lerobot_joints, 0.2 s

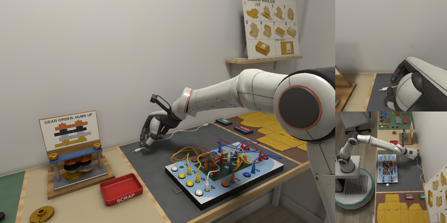R joints 6 23 86 32 37 -17, 807 57 34, 16 54 -82, 96 -27 1, 9, tips 24 45 155, 25 88 157, 9 62 105, -14 57 93, -30 55 84. Torso joints 296. Base. Camera 90 313 419, 84 -44 -31, -48 -88 -3
{"j1.pos": 6.4, "j2.pos": 23.2, "j3.pos": 86.1, "j4.pos": 32.0, "j5.pos": 37.0, "j6.pos": -16.7, "grip.pos": 6, "thumb_x.pos": 24.3, "thumb_y.pos": 45.2, "thumb_z.pos": 154.8, "index_x.pos": 24.7, "index_y.pos": 88.2, "index_z.pos": 157.1, "middle_x.pos": 8.9, "middle_y.pos": 62.0, "middle_z.pos": 105.4, "ring_x.pos": -13.7, "ring_y.pos": 57.1, "ring_z.pos": 93.3, "little_x.pos": -30.3, "little_y.pos": 55.4, "little_z.pos": 84.4, "t1.pos": 295.8, "forward.pos": 0.0, "left.pos": 0.0, "turn_left.pos": 0.0}

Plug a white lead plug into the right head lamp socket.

{"j1.pos": 6.5, "j2.pos": 26.2, "j3.pos": 82.7, "j4.pos": 34.2, "j5.pos": 41.6, "j6.pos": -24.2, "grip.pos": 6, "thumb_x.pos": 24.5, "thumb_y.pos": 45.3, "thumb_z.pos": 154.8, "index_x.pos": 25.0, "index_y.pos": 87.8, "index_z.pos": 156.4, "middle_x.pos": 8.8, "middle_y.pos": 62.0, "middle_z.pos": 105.5, "ring_x.pos": -13.8, "ring_y.pos": 57.3, "ring_z.pos": 92.6, "little_x.pos": -30.0, "little_y.pos": 55.4, "little_z.pos": 84.4, "t1.pos": 295.7, "forward.pos": -0.1, "left.pos": 0.1, "turn_left.pos": 0.0}
